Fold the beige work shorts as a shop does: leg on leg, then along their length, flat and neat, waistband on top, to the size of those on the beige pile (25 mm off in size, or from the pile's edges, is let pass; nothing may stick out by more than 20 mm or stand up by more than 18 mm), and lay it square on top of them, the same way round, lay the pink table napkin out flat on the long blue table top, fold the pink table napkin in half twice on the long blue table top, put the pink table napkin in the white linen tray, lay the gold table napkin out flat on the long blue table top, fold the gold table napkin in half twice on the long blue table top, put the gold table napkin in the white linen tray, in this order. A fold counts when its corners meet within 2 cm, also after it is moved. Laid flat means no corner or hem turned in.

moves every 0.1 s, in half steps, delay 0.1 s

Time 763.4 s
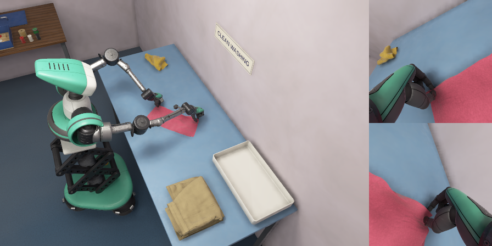C551 R528876568521597488545501589007t515531624i516560625m506544573r490540565l479538558e441815505 L458877601500600499454499411000t516461622i517447623m507457569r490460561l479460555e386787623

Ri499508501m500499501 Lt500503501i500498501m500500497r500499498l500500498
Rt501498501i499508501 L500506500i499497501m500499498l500499499
Lt500504502m500499501r499498501l500500501
Rt501501500i500501500 Lr499499501
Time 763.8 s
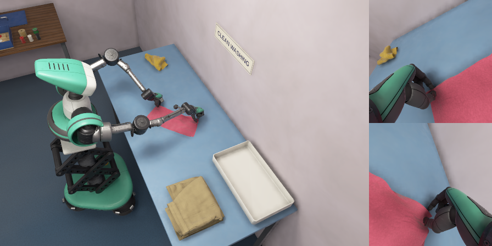C551 R528876568521597488545501589010t515530625i515564625m506543574r490540566l479539559e441815505 L458877601500600499454499411000t515462622i517446623m507456565r491459558l479459553e386787623

Rt501508498i501493498m500500499r500500499l500500499 Lt500504502i499496502r500500503
R500506500t501515496i502485496m500500497r500500497l501500497 Lt500505502i499495502m499499504r500500504l500500502
Rt502521493i503479493 Li499494502m499501507r500500504l501502503
Rm500500497r500500497l501501497 Lt500506502r500499503l501502503
R502504500t502509497i501492497m500500497r500500497l501500498 L500506500t500507502i499492502r500500502l501501503
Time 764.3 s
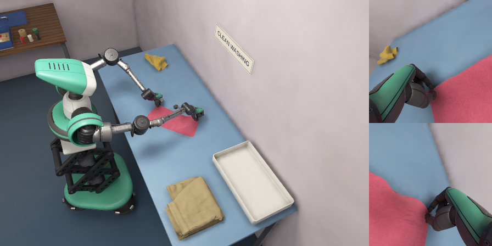C551 R528877568521597488545501589000t515540622i517554623m506543572r490540564l479539557e441816505 L458876601500600499454499411000t515462623i516445624m506456571r490459563l479460556e386787623

Rt502507498i501494498m500500497r500500497l500500498 Lt500507502i499492502r500500502
Rt502505499i501496499m500500497r500500497l500500498 Lt500507501i499492501
R502506500t501502500i500498500m500500497r500500497l500500498 Lt500507501r500501501l500499501
Rt501500500i500500501m500500497l500501498 L500506500i499494501
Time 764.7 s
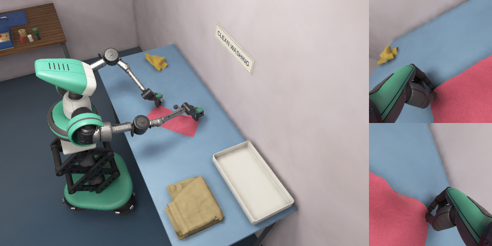C551 R528877568521597488545501589000t515540622i517554623m506544568r490540560l479539554e441816505 L458876601500600499454499411002t515466624i516440625m506457574r490459565l479461559e386787623

Rt501503500i500498500m500500497r500501498 Lt500501500i499498500
Rm500500497l500501499 Lt501493499i501506499m500500499r500500499l500500499
Rt501502500i500499500m500501498l500501499 Lt502484496i502514496m500500497r500500497l500500497
Rt501501500i500501501m500501500r499502500l500501500 Lt503477492i504521492
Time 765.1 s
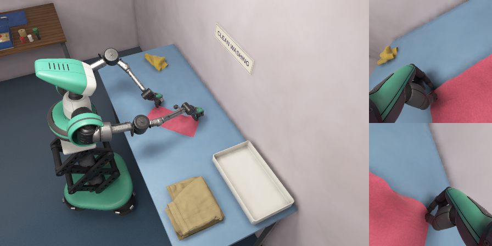C551 R528876568521597488545501589000t514539623i517554624m506544565r491540558l479540552e441815506 L458876601500600499454499411005t515467624i516439625m506456574r490460566l479461559e386787623

Rt501500500m500500502l500500501 Lt502483493m500500497r500500497l501500497
Rt501499500i500502501m500499503r500501502l500499502 L500506500t501491497i501509497m500500497r500500497l501499498
R500506498m500499504r500499503l501499503 Lt499498500i498501500m500500497l501499498
Ri499503501m500500504r500499504l501499503 Lm500500497r500500497l500500498
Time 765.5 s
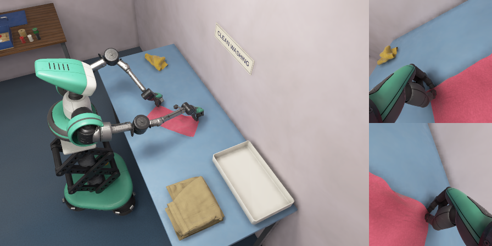C551 R528876568521597488545501589000t515539623i517554624m506544565r490542558l478541553e441815506 L458876601500600499454499411000t516460622i518446624m506456571r490460562l479461556e386787623

Rt501502500i499500500 Lt500495499i500505499m500500497l500500498
Rt501504499i500499499m500500501r500501500 Lt501494498i501506498m500500497r500499497l500500498
R502506500t501507498i501495498m500500499l500500499 L500506502t501490496i502510496m500500497l500499498
Rt502512496i502490496m500500497r500500497l500501498 Lt501487495i502513495m500500497
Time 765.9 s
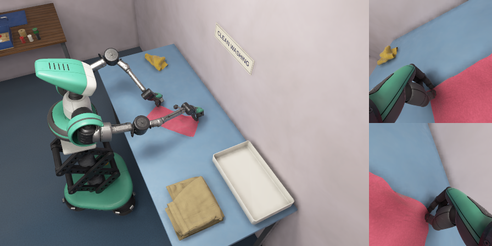C551 R528876568521597488545501589000t515539623i516554624m506544569r490541562l479540556e441816505 L458876601500600499454499411000t515459623i516445624m506456567r490460559l479460553e386787623

Rt503520492i503482492r500500497 Lt502481492i503519492m500499498r499499499l500499499
Rt504529485i505473485m500500497l500501498 Lt504472486i506527485
R500508500t504529485m500500497r500501498l500501498 Lt504470485i505528484r499499499
Ri503473484r500501498l500501498 Lm500500499r500499499
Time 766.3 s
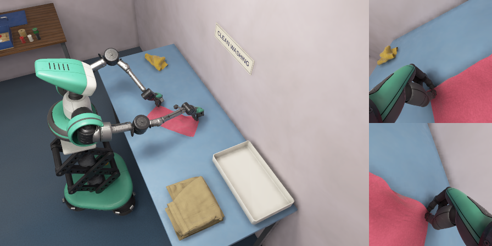C551 R529876568521597488545501589000t516541623i519554624m507544566r490542559l478541554e441815506 L458876601500600499454499411000t516460623i518446624m506455564r490458557l478459552e386787623

Rt504529485m500501498
R502506498r499501498l500500499 Lt504470484i506529483r500499499
Rm500501499 Ll500499499
hold
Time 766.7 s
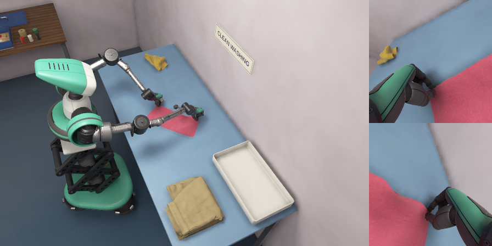C551 R528876568521597488545501589000t515541623i517554624m507545564r490543556l478542551e441815506 L458876601500600499454499411000t515459623i517446624m506455563r490457556l478459551e386787623

Ri505472485m500500499
hold
Ri505472484
Rt505530484i506472484
hold
R500502498500500502500 L498502500
R500494498502500504500 L498496500502500500500
R500482496507500508500 L498484498
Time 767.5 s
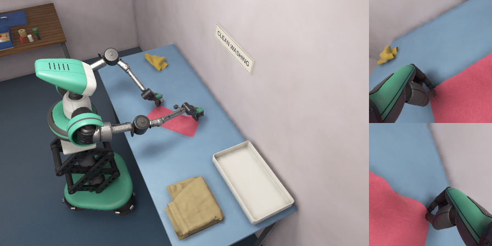C551 R528876568520597488545501589000t514541623i517553624m507545563r489543556l478542551e441815505 L458876601500600499454499411000t515459623i516446624m506455563r490457556l478458551e386787623

R499466492511500511500t504527486i505474486 L496468494504498500500
R497456486513498513500t503520492i503481492l500501499 L493456490506498498500
R493450482513498515500t502513496i502488496m500500499r500501499 L493452488506498498500
R495448478513498515500i501488495 L493450488504498498500
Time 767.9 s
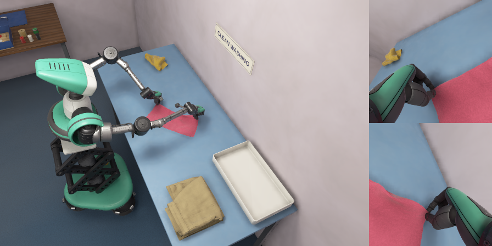C551 R528870567512599496545498589000t515540623i518553624m507545563r489543556l478542551e443814502 L457869600501600502455502411000t515459623i516446624m506455563r490457556l478458551e385784623

R493448478513498515500t501515495i500487495 L491448487504498500500e496470494
R491450481509500511500m500500501 L491450487504500500500e494468496
R491450481505504508500e509496477 L491450489500502500500e488472499
R491448481500504504500t503516494r500499500e509488459 L493448490498504500500
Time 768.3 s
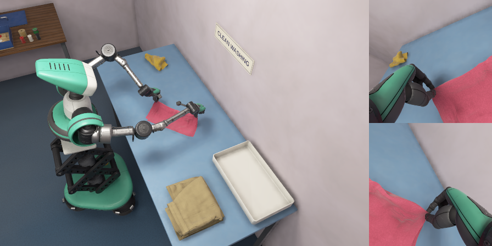C551 R526860563504600503544495589000t514540624i516553625m507545562r490544555l477543550e446813493 L456860598502600505456505410000t515459623i516446624m506455563r490457556l478458551e384778622

R487452479498504502500i503486494 L491450491498506502500
R486458477496506502500t503518493i503485493 L491454489498506502500e486478503
R491448479t503521491i503481491l501499501 L495448486498504502500e486472499
R488452475498504502500t503520492i502483492 L493452488498504502500e488476499
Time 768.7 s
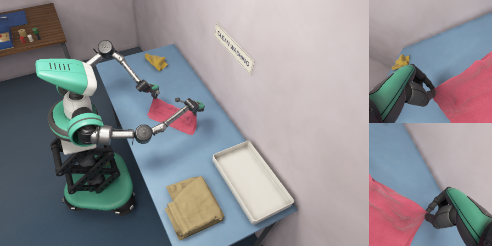C551 R524848559502600502548497588000t515540624i518553625m507545563r490543555l477542550e448810485 L454848595501600503452503412000t515459623i516446624m506455563r490457556l478458551e380773624

R484456473498504502500t502516494i501486494l501500500 L491456487498504502500
R484452473498504502500 L491454485498504500500
R482460469498506502500 L489462483498504502500
R480464465498506502500 L487464481496506502500
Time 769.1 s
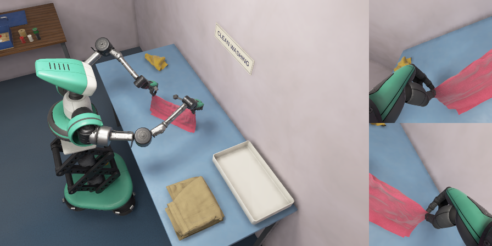C551 R521839553501600501551499586000t514540624i517553625m507545563r490543555l478542550e448807477 L452839592500600502450502414000t515459623i516446624m506455563r490457556l478458551e378768624

R477470461496504502500t503518493i502485493 L487470479496506502500
R475476460492504505500t503521491i502481491 L482476477494506504500
R471482460491506509500t503519492i502483492 L480482475490506507500
R469488460489506509500t503521491i502481491 L478486473489506509500
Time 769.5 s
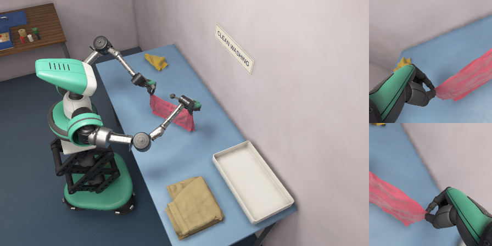C551 R516833544499600497554503584000t515540624i519553625m507545563r490543555l478542550e448806468 L449833587498600498446497416000t515459623i516446624m506455563r490457556l478458551e376766624

R469490460489506509500t503524489i501478489 L476490471489504509500e492494503
R467492460489504509500t504527487i502475487 L474492470488504507500e494494500
R465494460489504509500t505530485i505473485 L472492470490504507500e494496502
R465492460490504507500t506533483i506470482 L472492470490504507500e496498502
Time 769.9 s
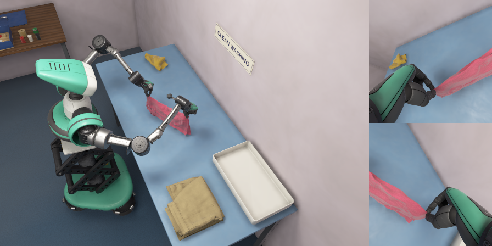C551 R509831536493599490557512581000t513541624i517553625m507545563r490543555l478542550e447805462 L444831581492599490444487418000t515459623i516446624m506455563r490457556l478458551e374765625

R465494460490504507500t506530485i506473484 L470494468490504507500e496498502
R465494460492504507500t505525489i504477489r500501500 L470496468490504507500
R465494460492502507500t505521491i504480491 L472494468492504507500
R463496460492502507500t504518493i503483493m500500499 L470496468492504507500
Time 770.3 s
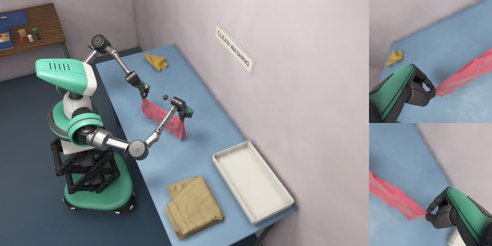C551 R501830527488598484559520579000t513541624i517553625m507545563r490543555l478542550e445804454 L437830574487598484442480421000t515458623i516446624m506455563r490457556l478458551e373764626

R463496460492504507500t504517493i503485493 L470496466492504507500
R465496460492504507500t504516494i502486494e486490467 L470496468492502507500
R465496460492502507500 L470498468492502505500
R463496462492502507500t504519492i501483492m500500501 L470498468492504505500
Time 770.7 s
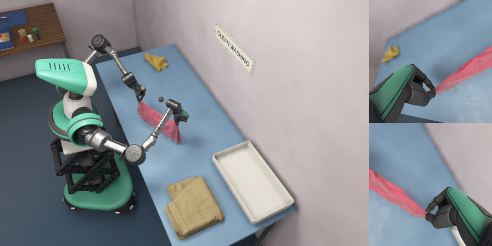C551 R493829519484596479559526576000t513541624i517553625m507545562r490543555l478542550e442804447 L431829567483596480442473423000t515458623i516446624m506455563r490457556l478458551e373764625

R463500462492504507500t505515494i503486494 L470498466492504507500
R465498462492504507500t505517493i503485493 L470496466492504507500
R463498460492502507500 L470498466492502505500e502496494
R465498462494502504500t503515494i501486494 L472500470494502504500e500492494
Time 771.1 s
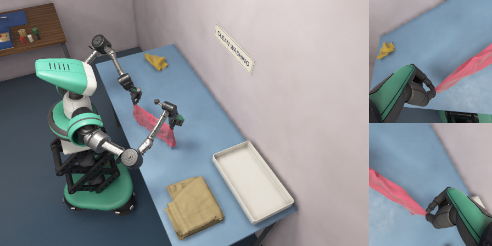C551 R487829511480595475560532573000t513541624i518553625m507545563r490543555l478542550e438803440 L425829561479595476441468426000t515458623i516446624m506455563r490457556l478458551e374764625

R470498466494502504500 L474498472494502504500
R476498473496502504500 L478498477
R481500481496502502500 L485500485496502502500
R489500489 L491500491
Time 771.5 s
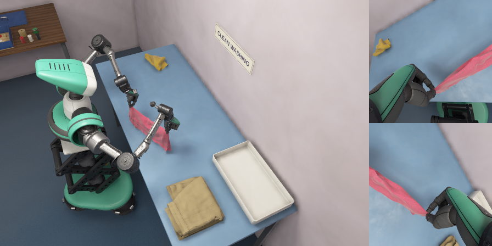C551 R479829504477593472560537571000t512541623i516553625m507545563r490543555l478542550e434803434 L419829554476593472441463428000t515458623i516446624m506455563r490457556l478458551e374763624

R496500494498500502500 L496500496
hold
hold
hold
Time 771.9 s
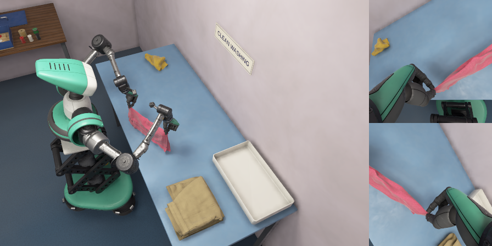C551 R478829503476593471560538571000t512541623i516553625m507545563r490543555l478542550e433802433 L419829553476593471441462429000t515458623i516446624m506455563r490457556l478458551e374763624

hold
hold
hold
hold
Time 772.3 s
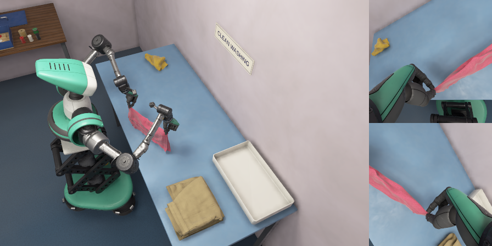C551 R478829503476593471560538571000t512541623i516553625m507545563r490543555l478542550e433802433 L419829553475593471441462429000t515458623i516446624m506455563r490457556l478458551e374763624

hold
hold
hold
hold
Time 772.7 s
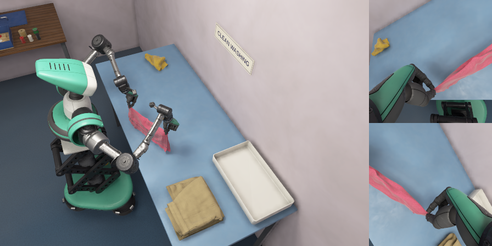C551 R478829503476593471560538571000t512541623i516553625m507545563r490543555l478542550e433802433 L419829553475593471441462429000t515458623i516446624m506455563r490457556l478458551e374763624

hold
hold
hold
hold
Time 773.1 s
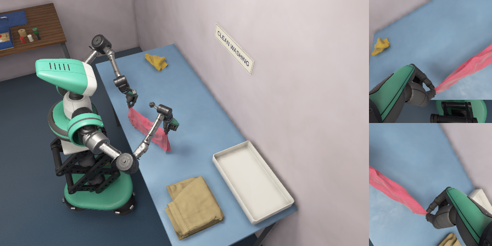C551 R478829503476593471560538571000t512541623i516553625m507545563r490543555l478542550e433802433 L419829553475593471441462429000t515458623i516446624m506455563r490457556l478458551e374763624

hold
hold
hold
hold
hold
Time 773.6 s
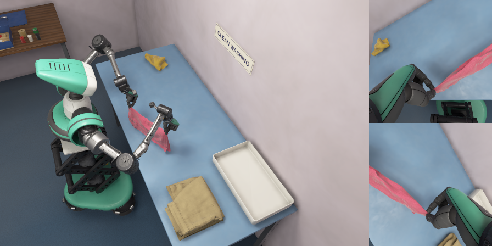C551 R478829503476593471560538571000t512541623i516553625m507545563r490543555l478542550e433802433 L419829553475593471441462429000t515458623i516446624m506455563r490457556l478458551e374763624

R500504502 L500504500502500498500
R504512506 L502512504504500496500
R509522509 L505522508506500496500
R513528513 L509528513506500496500
R517534519500500502500 L513532517507500492500
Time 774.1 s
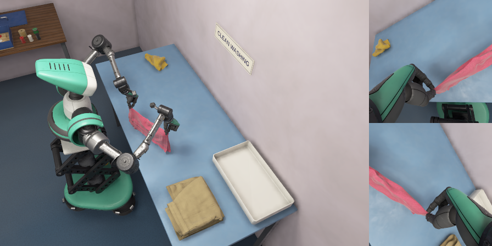C551 R479830503476593471560538571000t512541623i516553625m507545563r490543555l478542550e434803434 L419830554477594473440465428000t515458623i516446624m506455563r490457556l478458551e375764623

R520536525 L515534521511500489500
R522534527498500502500 L518534525513500489500
R522532527e518504529 L520532525513500489500
R522532529498500500500 L522530527511500489500
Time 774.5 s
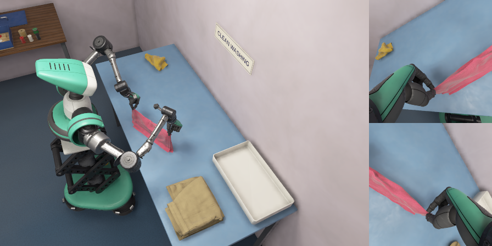C551 R483838508474592470559539570000t512541623i516553625m507545563r490543555l478542550e437806438 L423838559483597481438475426000t515458623i516446624m506455563r490457556l478458551e376765623

R524532529498500500500 L522530527511500489500
R522532529 L522532527511500489500
R524532529498500500500 L522532525511500489500e509504491
R524532529498500500500 L522532525513500489500e509500491
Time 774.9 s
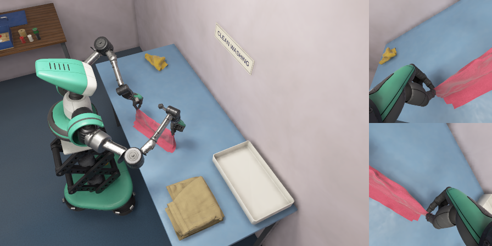C551 R488845514473591469559541570000t512541623i516553625m507545563r490543555l478542550e440807445 L428845565491599489436485424000t515458623i516446624m506455563r490457556l478458551e378766622

R522532529 L520532525513500489500e511502489
R522532527498500500500 L520534525511500489500
R522534527498500502500 L520534525511500489500
R524532529 L522532527513500489500
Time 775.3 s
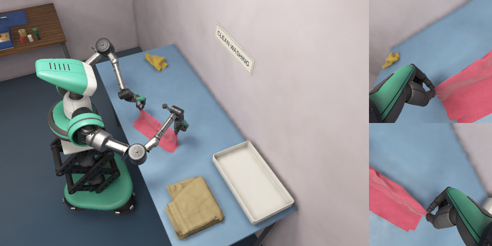C551 R493852520472590467558543569000t512541623i516553625m507545563r490543555l478542550e443810452 L432852570498600497436497424000t515458623i516446624m506455563r490457556l478458551e380767620

R524532529498500500500 L522532527513500489500
R522532529498500500500t505519493i503483492 L522532527513500489500
R522532529498500502500t505517494i503484493 L522530525513500489500i506528484
R524530531498500502500t504519493i502483492 L522530527513500489500
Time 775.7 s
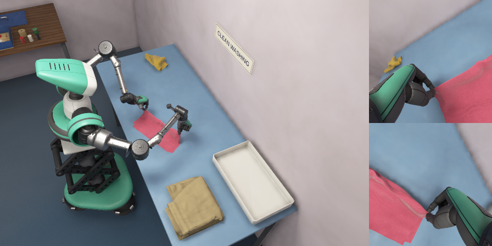C551 R498859526471590466558545568000t513541624i518553625m507545563r490543555l478542550e446812461 L438859576506600507436509424000t515458623i517447624m506455563r490457556l478458551e383770618

R524528531t504521491i501480490 L522530529513500487500
R526526532498500500500t505524489i502476488 L522528529515500487500e516536501
R528526532496500500500t506527487i503473486 L524526529515500487500
R528522534t508530484i506471483e502492568 L524524531515498487500e513550509
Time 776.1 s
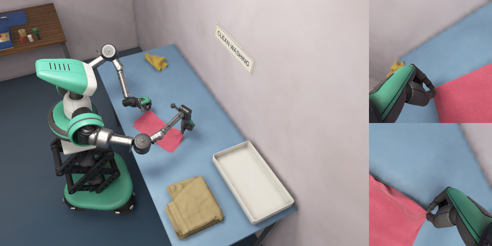C551 R504866532470589465557547568000t511542623i517553625m507545563r490543555l478542550e447814472 L443866582514598517437522426000t515458623i517448624m506455563r490457556l478458551e387775617

R528516534498500500500t508532483i507469482 L526518532517500485500e510544505
R526514532498500502500 L522516531515500487500e508538503
R522512529 L520514527513500489500e506534504
R520506523 L515508521509500491500e502528506
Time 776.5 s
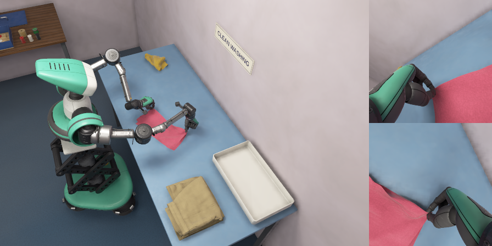C551 R509870538468587463556549567000t511543623i517552625m507545563r490543555l478542550e447812489 L448870589522594526439534428000t515458623i517448624m506455563r490457556l478458551e389784618

R513502515498500498500 L511504513508500493500e504514498
L504500506504500496500
R500500500
Rt508525488i505476487m500500499 L500500500
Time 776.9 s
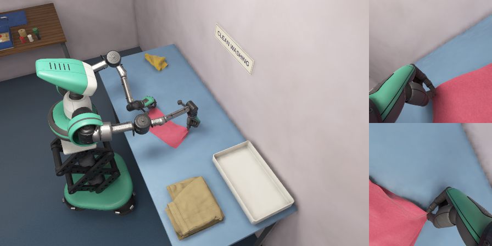C551 R512871543468587462556550566000t511543623i517552625m507545563r490543555l478542550e444809502 L451871593527591532441542431000t515458623i517448624m506455563r490457556l478458551e390787618

Rt506517493i503484492r500500499
Rt506514495i502487494
hold
Rr500500501
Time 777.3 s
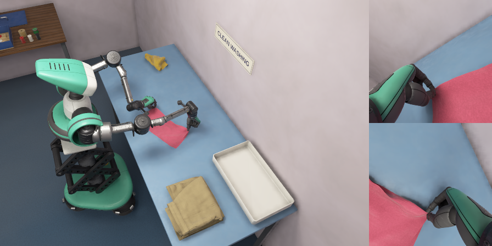C551 R512871542468587462556550566000t510543623i517552625m507545562r490543555l478542550e444809501 L451871593527591532441542431000t515458623i517448624m506455563r490457556l478458551e390787618

hold
Rm500500501
L500498500496500504500
L500498502491500509500
L502498504483500513500
L502498504479500515500
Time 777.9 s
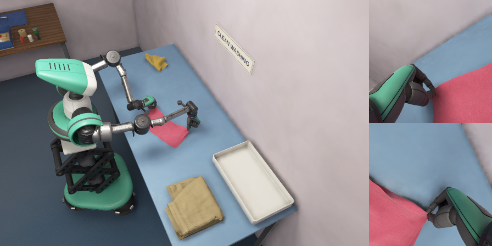C551 R512871542468587462556550566000t510543623i517552625m507545563r490543556l478542550e444809501 L451871593524592530440538430000t515458623i517448624m506455563r490457556l478458551e389787620

L502498504475500520500
L502498504473500524500
L502498506473500524500e477492524
L502498506471500524500
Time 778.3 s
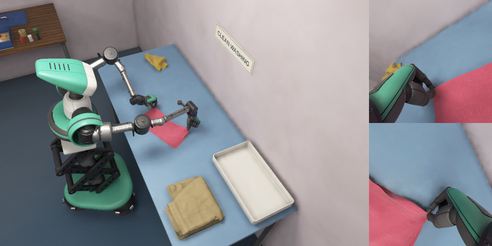C551 R512871542468587462556550566000t510543623i517552625m507545563r490543556l478542550e444809501 L451871593513598516437520425000t515458623i517448624m506455563r490457556l478458551e384786626

L504498504471500522500
L504498506471500524500
L502500506471500524500
L502500504471500524500t505471485i506529483
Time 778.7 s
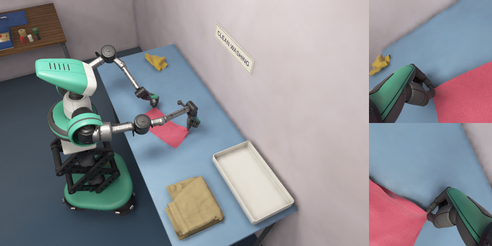C551 R512871542468587462556550566000t510543623i517552625m507545563r490543556l478542550e444809501 L451871593496600496436494424000t515457622i517447624m506455563r490457556l478458551e380786630

L504500504473500522500
L504500504473500522500
L502502504475500520500
L500502504479500517500
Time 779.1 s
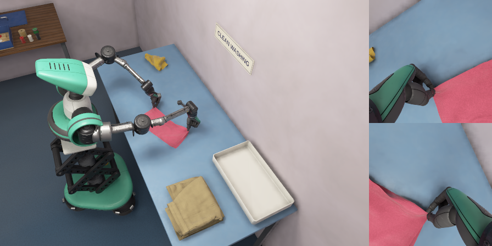C551 R512871542468587462556550566000t510543623i517552625m507545563r490543556l478542550e444809501 L452871593477594473440465428000t515456622i517446625m506455563r490457556l478458551e379790632

L500500504485500513500e504508498
L500500502489500509500
hold
hold
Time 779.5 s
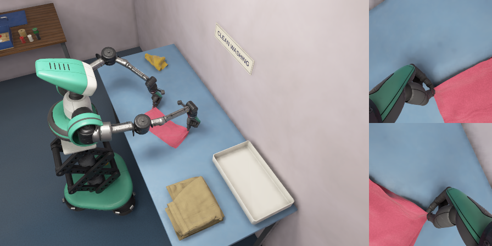C551 R512871542468587462556550566000t510543623i517552625m507545563r490543556l478542550e444809501 L452871593468587462444451434000t515456622i517446625m506455563r490457556l478458551e379793632

hold
hold
R504500504504500498500 L502498504504500498500
R507500508510500493500 L507498508510500493500
R511500511515500489500 L511500511515500489500
